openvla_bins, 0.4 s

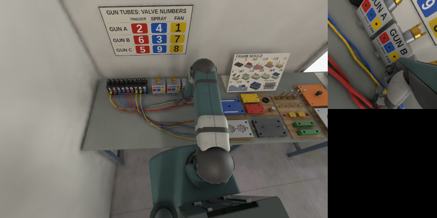R 157 -81 1148, 21 46 86, -26 -83 50, 12, tips 17 28 106, 17 66 108, 6 43 74. Base. Head -10 59. Camera 948, 0 -51 -86

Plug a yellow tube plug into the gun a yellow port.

128 130 132 127 128 128 32 128 128 128 128 128 128 128 128 128 128 128 128 128 128
